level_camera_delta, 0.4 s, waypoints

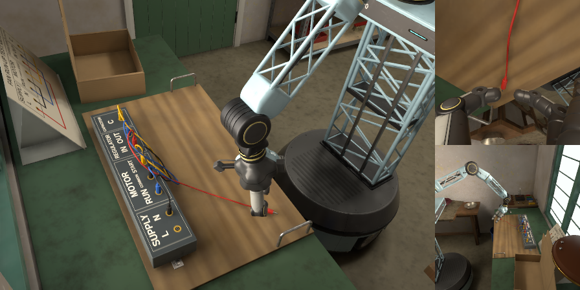R 177 792 597, 30 95 2, 20 -8 98, 22, tips 0 -24 158, 30 125 156, 0 22 160, -30 125 157. Camera 847, 5 71 70, 100 -7 0

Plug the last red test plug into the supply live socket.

R507542497501517500500t500500499m500501500r500500500
